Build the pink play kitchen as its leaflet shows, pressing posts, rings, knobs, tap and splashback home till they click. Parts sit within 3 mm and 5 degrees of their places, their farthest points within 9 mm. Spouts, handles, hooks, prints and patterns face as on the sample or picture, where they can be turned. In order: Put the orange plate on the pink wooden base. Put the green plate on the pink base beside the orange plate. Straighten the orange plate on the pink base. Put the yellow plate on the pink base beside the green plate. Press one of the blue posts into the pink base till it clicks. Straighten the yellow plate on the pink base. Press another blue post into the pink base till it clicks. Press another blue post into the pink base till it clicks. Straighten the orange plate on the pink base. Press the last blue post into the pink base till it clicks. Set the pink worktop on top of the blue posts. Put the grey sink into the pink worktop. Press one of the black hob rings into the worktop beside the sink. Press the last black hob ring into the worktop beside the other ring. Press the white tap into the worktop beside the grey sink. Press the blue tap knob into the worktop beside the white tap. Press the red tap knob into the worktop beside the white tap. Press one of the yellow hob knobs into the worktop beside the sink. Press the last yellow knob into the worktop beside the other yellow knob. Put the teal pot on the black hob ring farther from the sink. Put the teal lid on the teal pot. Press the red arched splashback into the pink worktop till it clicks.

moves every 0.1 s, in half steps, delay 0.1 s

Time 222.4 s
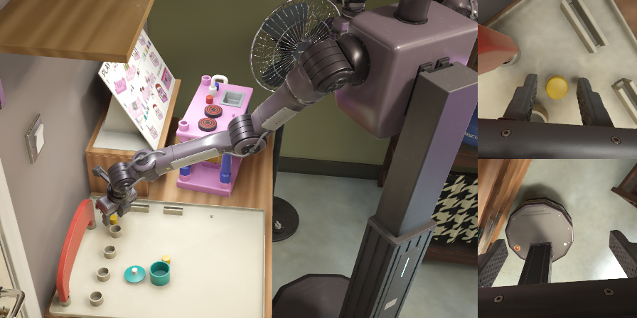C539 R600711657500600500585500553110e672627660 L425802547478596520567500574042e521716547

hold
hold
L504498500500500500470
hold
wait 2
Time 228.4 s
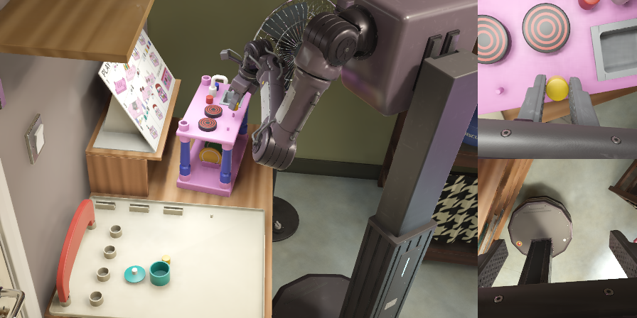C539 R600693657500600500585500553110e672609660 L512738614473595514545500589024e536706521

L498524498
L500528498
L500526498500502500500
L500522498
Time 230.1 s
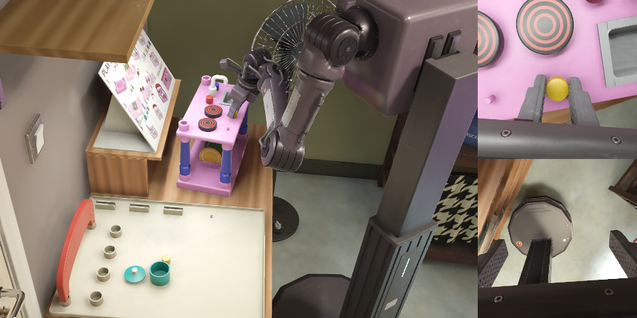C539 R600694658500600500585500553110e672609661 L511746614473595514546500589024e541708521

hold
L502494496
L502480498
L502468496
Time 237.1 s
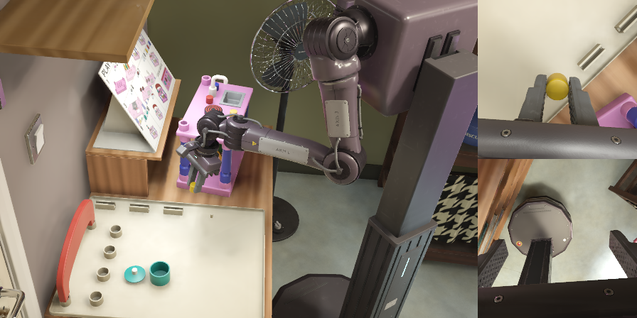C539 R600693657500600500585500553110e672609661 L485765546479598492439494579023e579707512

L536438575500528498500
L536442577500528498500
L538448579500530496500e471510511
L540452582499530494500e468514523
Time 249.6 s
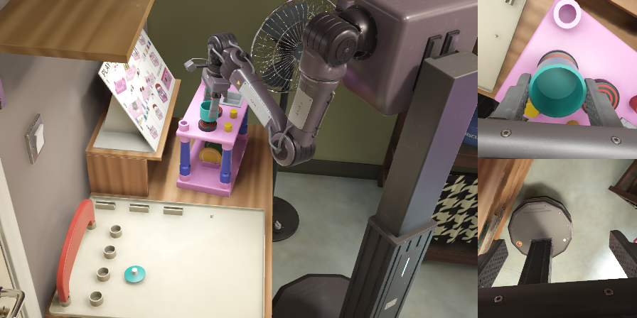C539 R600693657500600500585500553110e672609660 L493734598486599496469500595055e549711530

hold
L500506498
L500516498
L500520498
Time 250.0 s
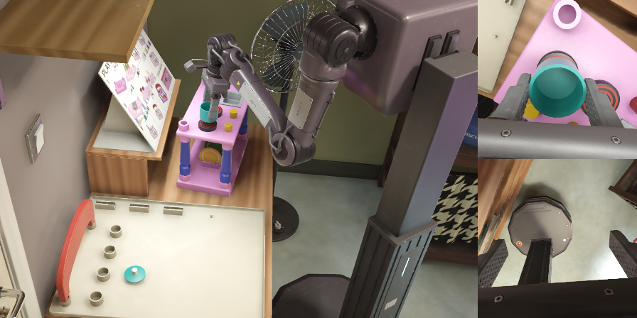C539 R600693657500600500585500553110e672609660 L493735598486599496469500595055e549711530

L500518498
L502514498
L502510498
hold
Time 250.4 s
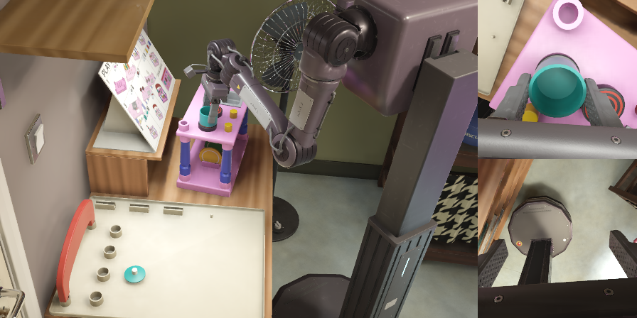C539 R600693657500600500585500553110e672609660 L493739598486599496469500595055e550711529

hold
hold
L500500498
L498500500500502500512
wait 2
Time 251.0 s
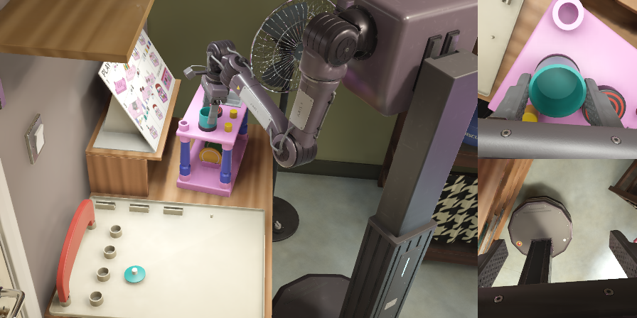C539 R600693657500600500585500553110e672609660 L492739598486599496470500595055e550711529

hold
hold
hold
L502496496
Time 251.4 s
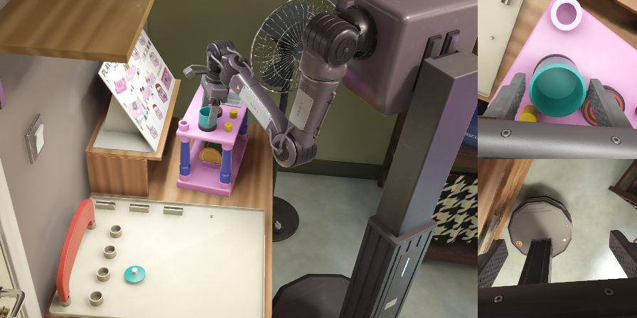C539 R600693657500600500585500553110e672609660 L492739598486599496470500595067e550711529

L502482496
L500466496500498500469
L493462489502498502500
L483470474502498504500
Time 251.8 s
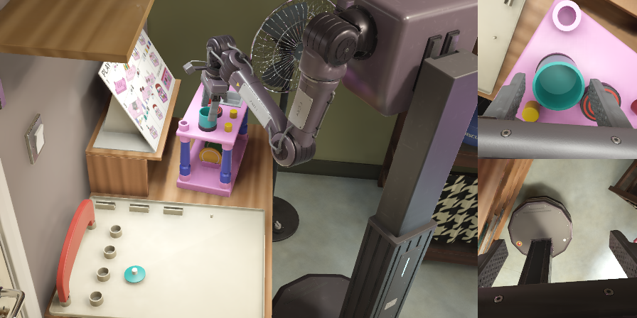C539 R600693657500600500585500553110e672609660 L492735598486599496469500595067e549711530

L467478447503498506500
L452486422503496510500
L447496409503496512500
L444506403501494510500e530500475
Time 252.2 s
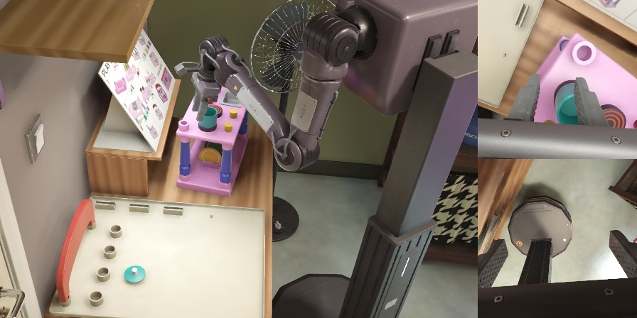C539 R600693657500600500585500553110e672609660 L483731585480598498468495594036e551711526

L448520403499494508500
L454532406497494506500
L463546407494494505500
L467554409494494501500
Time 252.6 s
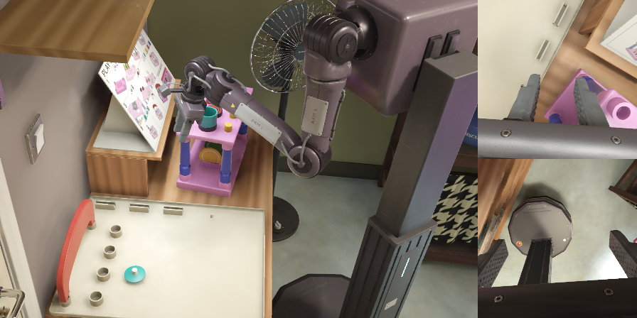C539 R600693657500600500585500553110e672609660 L472736564475597496464495593036e559711521

L473560410496494498500
L475564414496492498500
R502498498 L477568416496492498500
L475568414496494498500
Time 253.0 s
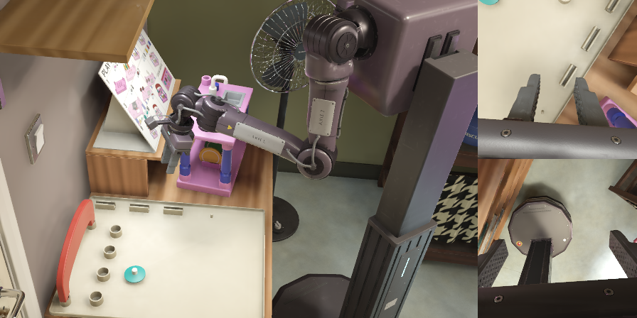C539 R600693657500600500585500553110e672609661 L467748547477597492460498591036e563711520

L475566416498494500500
L473566416498492500500
L473566416498492502500
L473566416498492504500
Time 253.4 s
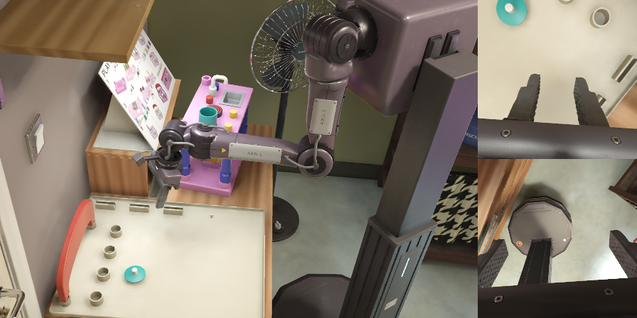C539 R600693657500600500585500553110e672609660 L460765526478597489454500589036e563711522

L474566418498492504500
L474564418498492504500
L476562422498492504500
L479558430498492504500
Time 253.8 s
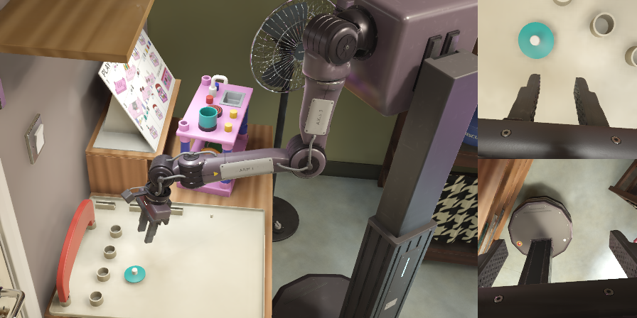C539 R600693657500600500585500553110e672609660 L455779510477596487449500586036e557711521

L487542447498494504500
L493524467
L498510484
hold
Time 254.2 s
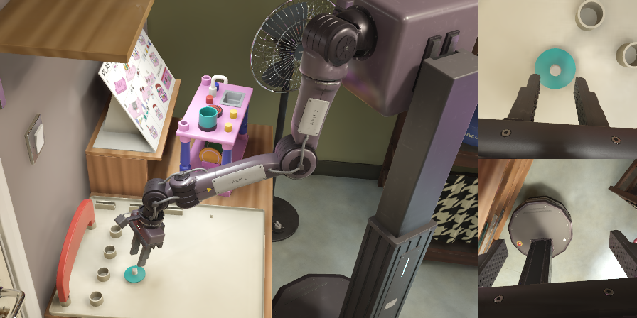C539 R600693657500600500585500553110e672609660 L451789498475596485446499584036e550709519

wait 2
L502498500
hold
L500504498
L498516496
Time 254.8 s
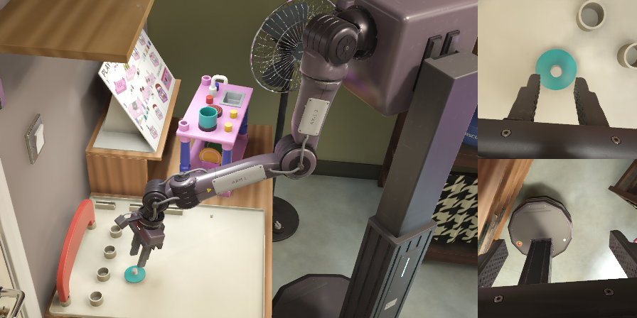C539 R600693657500600500585500553110e672609661 L451789498475596485446499584036e550709519

L493528495
L491538493
L491538493
L493528495
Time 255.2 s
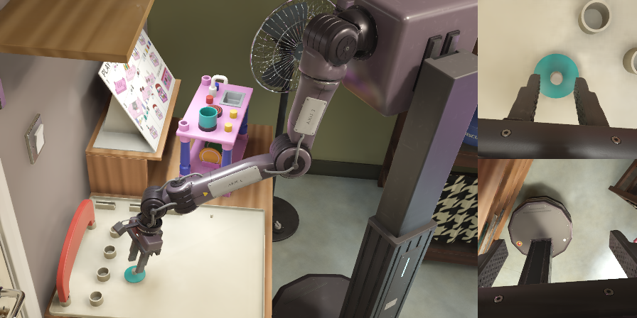C539 R600693657500600500585500553110e672609661 L449796497475596485446500584036e546709518

L498514496
hold
hold
L504498500498500500474
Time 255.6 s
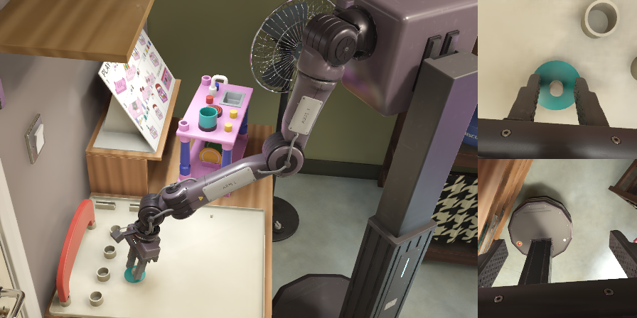C539 R600693657500600500585500553110e672609660 L448800496475596485446500584036e542708518

hold
L502498500
hold
hold
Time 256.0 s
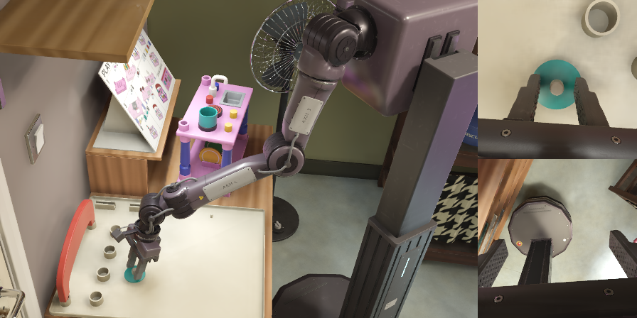C539 R600693657500600500585500553110e672609660 L448800496475596484446500584036e542708518

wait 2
L502498500500500500496
L502498500500500500496
L502498500500500502504
hold
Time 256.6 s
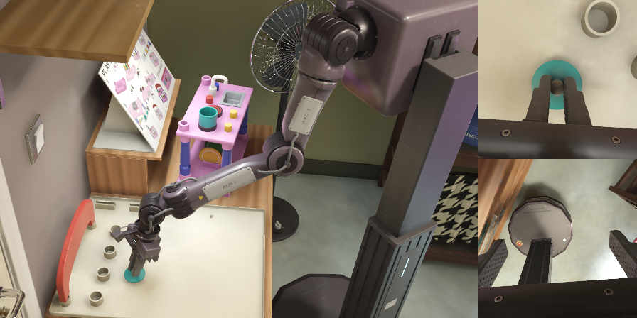C539 R600693657500600500585500553110e672609660 L448800496475596484446500584013e542708518

hold
L504484502
L507468509e519504494
L513452529502504500500
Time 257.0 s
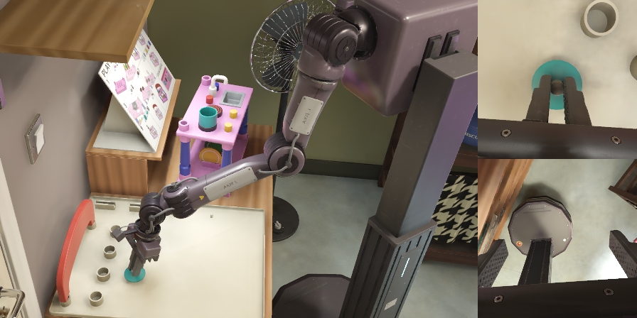C539 R600693657500600500585500553110e672609660 L448800496475595484446500584013e543708518

L523440548502508498500
L531432565500510498500
L534430575500512498500
L534430579500512498500
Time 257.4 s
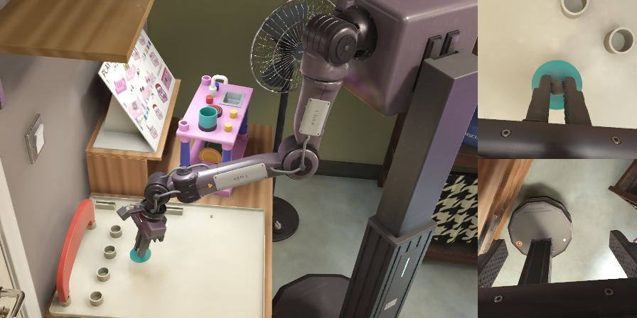C539 R600693657500600500585500553110e672609660 L452787506475596486450500587013e554710519

L534430577500512498500
L532432579502512498500
L534434579502512498500
L534432579500512500500
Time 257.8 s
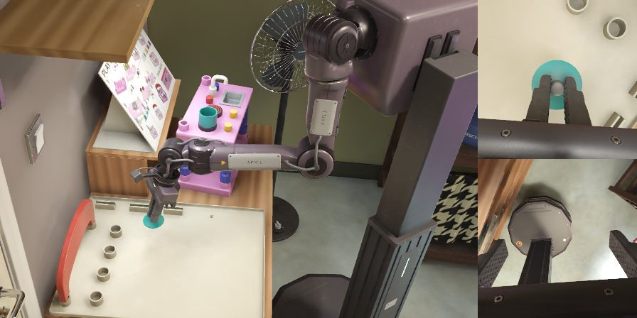C539 R600693657500600500585500553110e672609661 L460771524475596488458500591013e563711520

L536432579500514500500
L534434579500514500500
L534434579500512500500
L534432577500512500500
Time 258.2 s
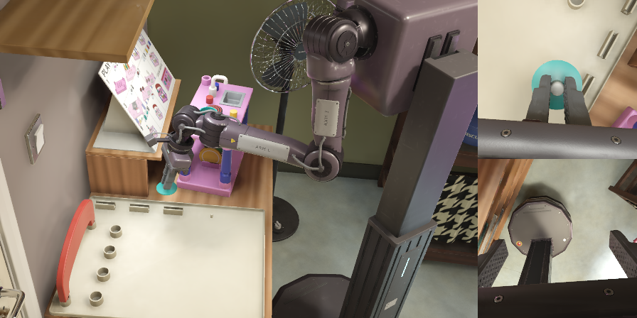C539 R600693657500600500585500553110e672609661 L466758539474596490467501594013e567710517

L534434577500514500500
L536436579502514502500
L536436581502512502500
L536438581500512502500
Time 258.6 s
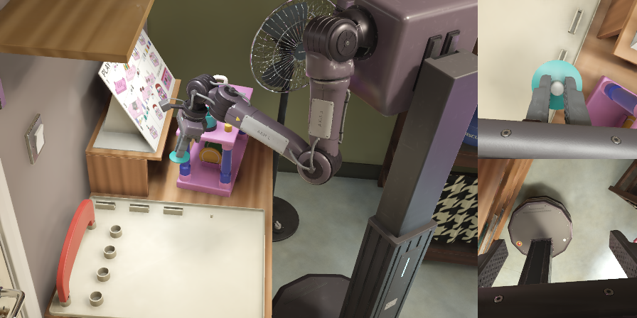C539 R600693657500600500585500553110e672609660 L475742559472596493477500597013e563709513

L537442585500512502500
L539452589502512500500e455504531
L543462590502512500500e458506540
L543472588502512500500
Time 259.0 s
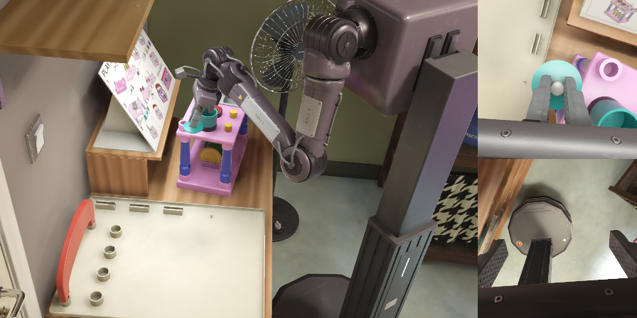C539 R600693657500600500585500553110e672609660 L483730578470595496486500599013e553709515

L540482580500512500500
L530492559500508498500
L518496536502506498500
L510500515
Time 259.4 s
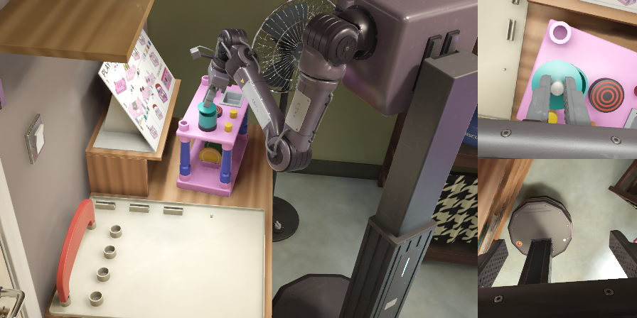C539 R600693657500600500585500553110e672609660 L491726596470595498494500600013e545709523

L504500502
hold
hold
L500508500
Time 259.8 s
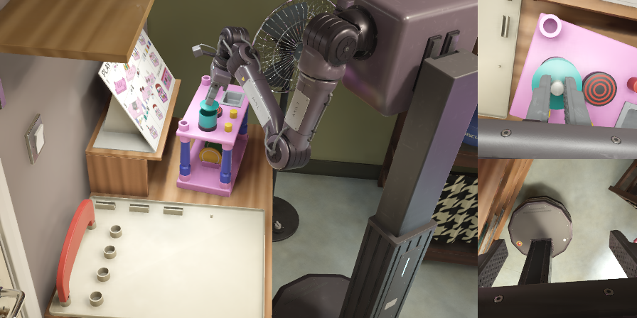C539 R600693657500600500585500553110e672609660 L492726598471596499495499600013e546710524

L498518500
L498522500
L500522498
L502516498
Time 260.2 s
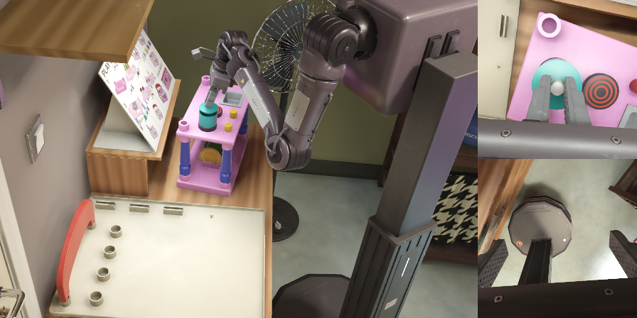C539 R600693657500600500585500553110e672609660 L492729598471596499495499600013e546710523

L502510498500502500500
hold
L502502498
hold
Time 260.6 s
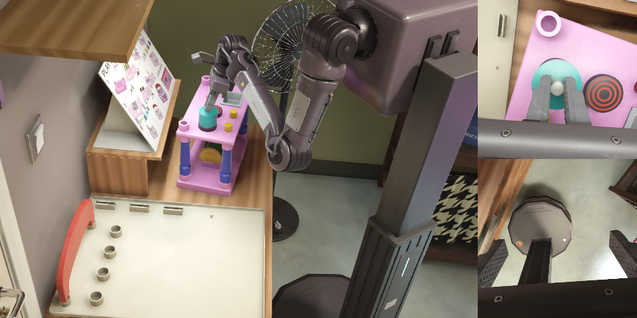C539 R600693657500600500585500553110e672609660 L492732598471596499496500600013e546709522

hold
L502498498500500500512
hold
hold
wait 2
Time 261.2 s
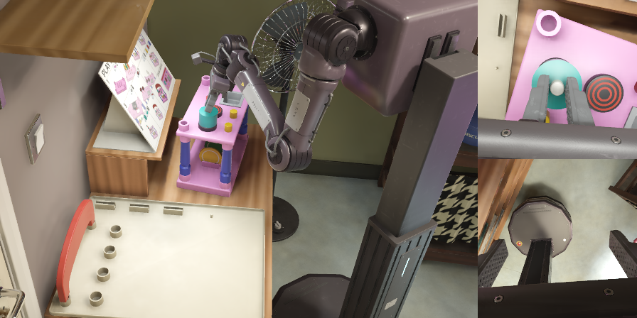C539 R600693657500600500585500553110e672609660 L492732598471596499496500600024e546709522

hold
L500498498
L500486498
L498472496500498500533
L484468485502492500500
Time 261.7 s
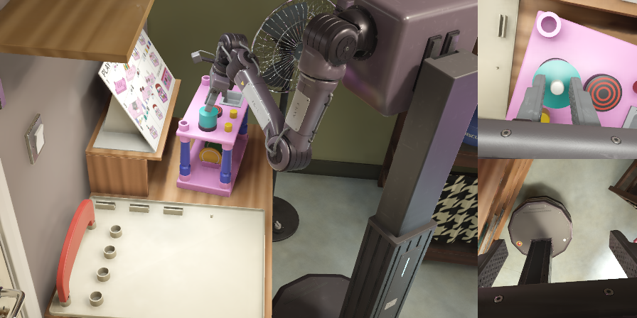C539 R600693657500600500585500553110e672609660 L492730598471596499496500600025e546710523

L467472473506484499500
L448478459508476499500
L434482448510470497500
L428488441510468497500
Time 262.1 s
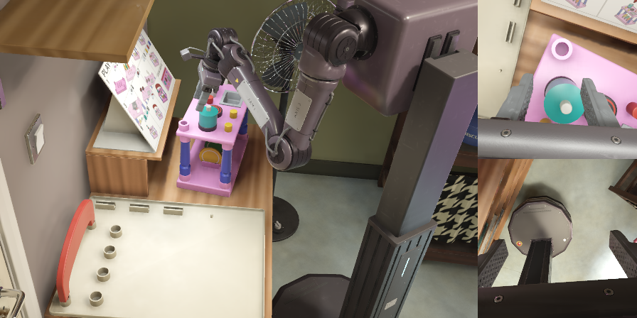C539 R600693657500600500585500553110e672609660 L483724592472596499482495598057e546710524

L427494437510468497500
L427494437512466497500
L429496437512466497500
L433498432510468497500
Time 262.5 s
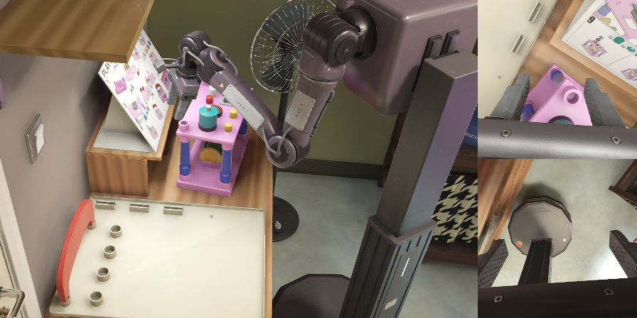C539 R600693657500600500585500553110e672609660 L467723578475597501457488590058e546710528

L437500430510468495500
L439498430511466493500
L440498428511466493500
L444498425511468493500
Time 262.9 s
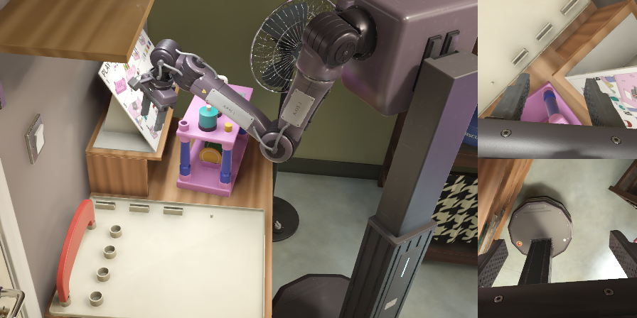C539 R600693657500600500585500553110e672609660 L452723563480598504436484575058e541709533

L448498423511468493500
L450496421514468495500
L452494420514470495500
L454490420514470495500
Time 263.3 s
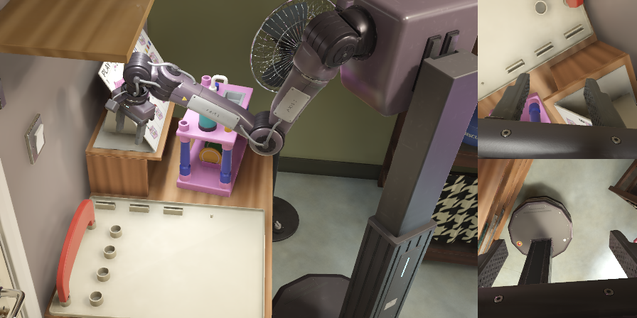C539 R600693657500600500585500553110e672609660 L440723546484598509419481555058e533706536

L456486418514468495500
L457482416514468495500
L461480415516470494500
L465476415515470492500
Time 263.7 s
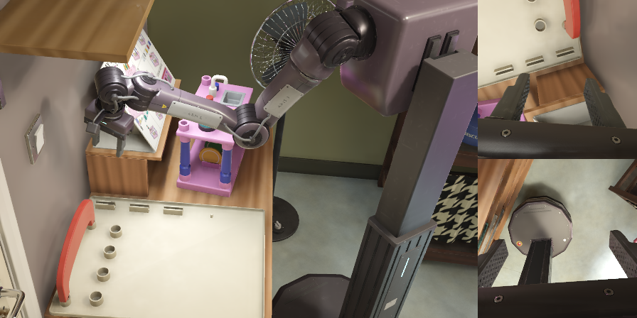C539 R600693657500600500585500553110e672609660 L430720528486598517407481532058e521700535

L470472417515472490500
L476470422515476488500
L485472431515478486500
L493478450511484489500
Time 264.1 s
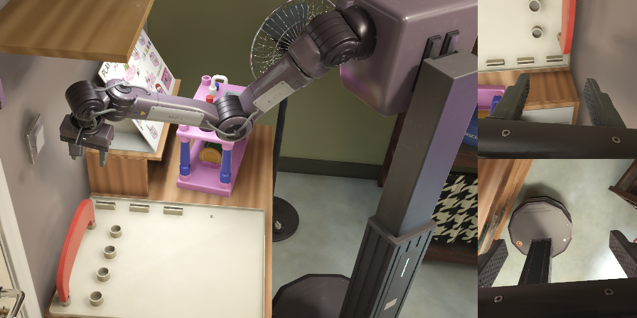C539 R600693657500600500585500553110e673609660 L423715510490596527401487510058e509691529

L497484470505492493500
L501490488502496498500
hold
hold
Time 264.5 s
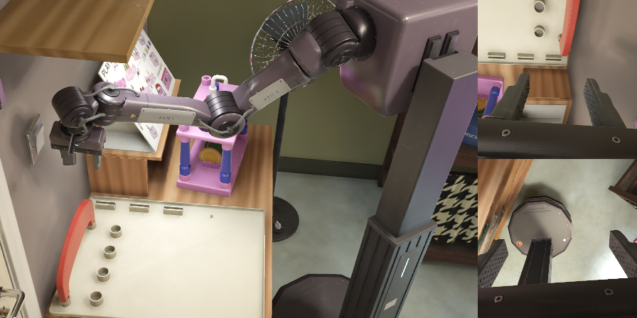C539 R600693657500600500585500553110e673609660 L422712505493595530400491503058e504685524

hold
hold
R504504498 L504504498
R504514498e496514500 L504514498e498514504
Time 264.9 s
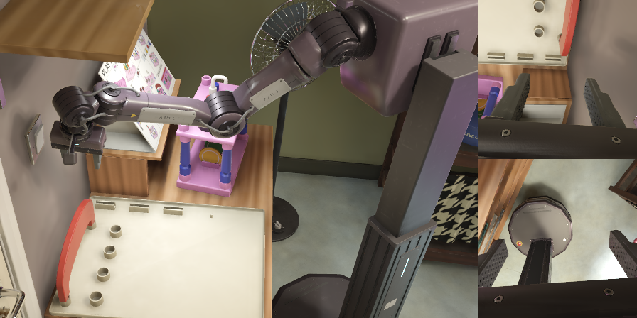C539 R600693657500600500585500553110e673609660 L422713505492595530400491504058e504685524

R504526500e496528500 L504524500e498528504
R502536500e496536500 L504532502e498536502
R502544500e494540503 L502540500e498538500
R504548500e494544503 L502548500e500540500
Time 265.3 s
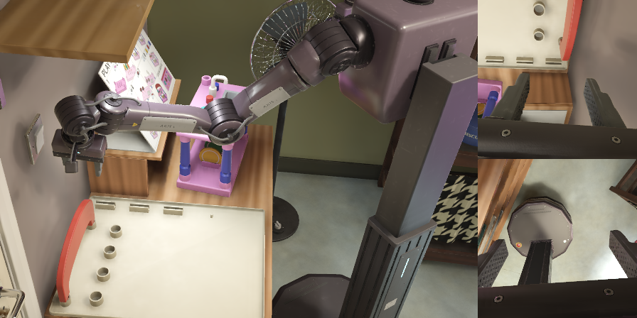C539 R600700657500600500585500553110e672615661 L422719505492595530400491504058e504691525

R504546500e496544502 L504546498e500540502
R504540498e496542502 L504540498e500540502
R504538498e496540500 L504536500e498538500
R504536500e496538500 L504534500e498538500
